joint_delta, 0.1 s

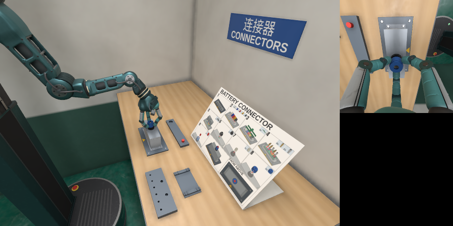R joints -3 13 83 -19 -61 -150, 521 -9 909, 0 0 -100, -92 40 0, 29, tips 0 -22 153, 19 11 153, -21 12 153. Torso joints 834. Base. Camera 483 -696 1432, 16 81 -56, 98 -21 -2

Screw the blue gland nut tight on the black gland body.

R463543438351375800484t500505497i494497497m507496497 B500500500
